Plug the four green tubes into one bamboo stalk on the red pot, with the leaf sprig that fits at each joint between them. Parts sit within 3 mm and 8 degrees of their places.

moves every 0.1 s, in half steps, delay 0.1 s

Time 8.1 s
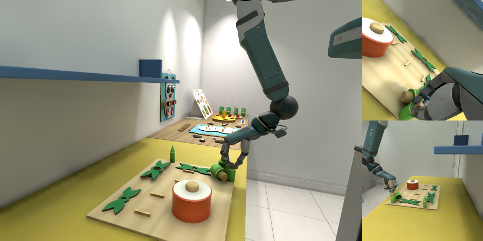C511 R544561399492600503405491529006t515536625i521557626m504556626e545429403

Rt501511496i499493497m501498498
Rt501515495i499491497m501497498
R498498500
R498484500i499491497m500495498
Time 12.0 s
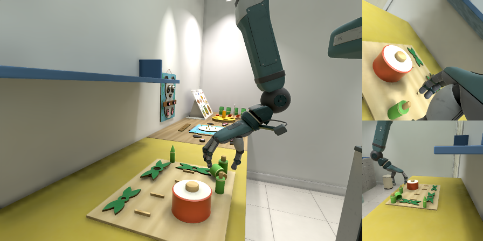C511 R532554384491599509400491498057t515511624i521583626m504583626e542419386

R503506528520486500500
R503506528520486500500
R505506529520486500500
R505506531520486498500
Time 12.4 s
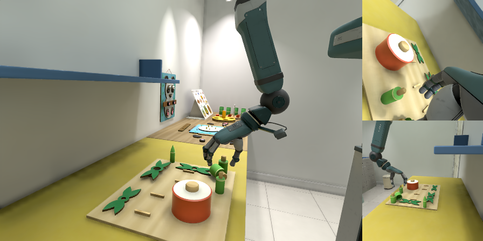C511 R533556391489596524401492485058t515510624i521583626m504583626e543422391

R503506528520486498500
R503506528520486500500
R503506528520486500500
R505508529518488498500
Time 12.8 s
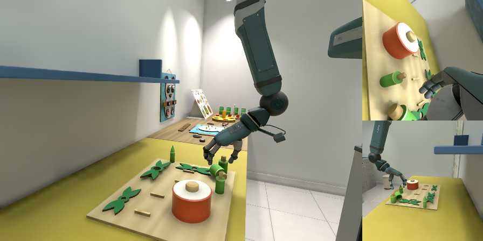C511 R534557397486592537404496474058t515510624i521583626m504583626e543424395

R504512522514490497500
R503518514510494499500
R501516506
hold
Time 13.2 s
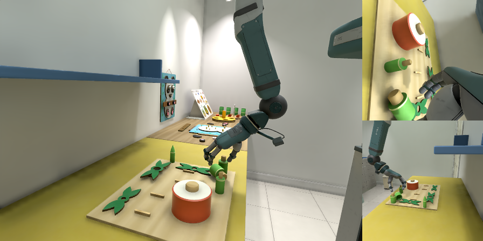C511 R535559401485589544405500468058t515510624i521583626m504583626e544426397

hold
hold
R500508500
R498518500500498500500
R498530498
